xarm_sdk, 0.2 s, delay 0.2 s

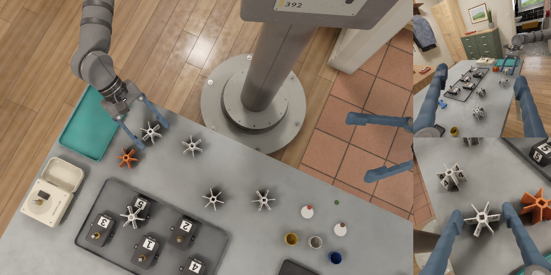R 346 -370 22, 49 54 -69, 74 -68 0, 75. L 394 98 309, 15 -98 -9, -91 -10 -41, 124. Camera 538 -205 1023, -19 -1 -98, -8 100 0
right.set_servo_cartesian([346.4, -369.9, 22.2, -180.0, -46.7, 47.4])
right.set_gripper_position(513)
left.set_servo_cartesian([394.1, 97.6, 309.1, -102.2, -65.3, -160.2])
left.set_gripper_position(850)

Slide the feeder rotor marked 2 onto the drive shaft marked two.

right.set_servo_cartesian([346.5, -369.6, 20.5, -180.1, -46.6, 47.4])
right.set_gripper_position(273)
left.set_servo_cartesian([394.0, 97.6, 309.1, -102.2, -65.3, -160.2])
